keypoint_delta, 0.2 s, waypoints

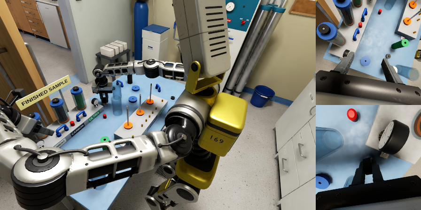R -281 674 786, 0 100 0, -99 0 -13, 17. L -391 493 388, 15 88 45, 95 0 -31, 72. Base. Camera 717, 5 66 75, 100 -8 0

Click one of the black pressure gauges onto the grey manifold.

R500487500483500498517500502 L500500500 B500500500
